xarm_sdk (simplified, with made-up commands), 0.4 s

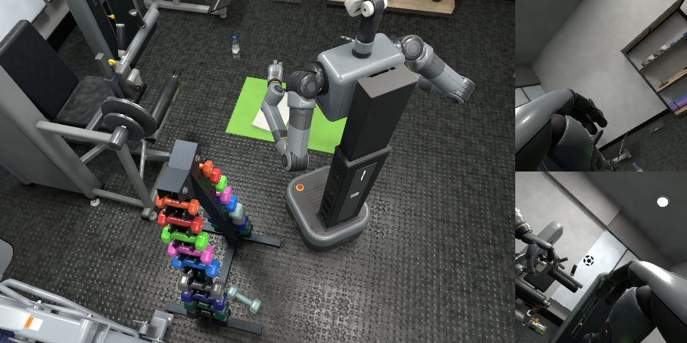R 350 -181 996, 52 58 -63, 41 48 78, 52, tips 17 12 123, 27 81 125, 6 81 124, -22 144 97. L 430 147 968, 60 -27 -75, -69 30 -66, 49, tips 17 -14 123, 26 -79 125, 6 -79 125, -13 -40 67. Base. Camera -752 710 2234, 48 -17 -86, -39 -92 -4
right.set_servo_cartesian([350.5, -181.4, 996.4, 129.0, 0.3, 138.6])
right.set_gripper_position(464)
right.move_thumb(16.9, 12.0, 123.1)
right.move_index(26.7, 81.1, 124.8)
right.move_middle(5.6, 80.9, 124.5)
right.move_ring(-21.9, 144.1, 97.0)
left.set_servo_cartesian([430.1, 147.4, 968.2, -138.5, -0.5, -113.7])
left.set_gripper_position(431)
left.move_thumb(17.1, -13.9, 123.3)
left.move_index(26.5, -79.0, 124.8)
left.move_middle(5.6, -79.1, 124.6)
left.move_ring(-13.1, -40.0, 67.1)
base.move(0.0, 0.0, 0.0)

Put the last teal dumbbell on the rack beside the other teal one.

right.set_servo_cartesian([350.5, -182.0, 996.3, 129.0, 0.3, 138.6])
right.move_thumb(16.8, 12.0, 123.0)
right.move_index(26.9, 81.2, 124.8)
right.move_middle(5.6, 80.1, 124.4)
right.move_ring(-22.1, 144.4, 96.7)
left.set_servo_cartesian([430.1, 146.8, 968.2, -138.5, -0.5, -113.7])
left.set_gripper_position(432)
left.move_thumb(16.9, -13.4, 123.4)
left.move_index(26.4, -79.4, 124.7)
left.move_middle(5.6, -79.5, 123.8)
left.move_ring(-13.4, -40.1, 67.1)
base.move(-55.2, -6.1, 13.4)
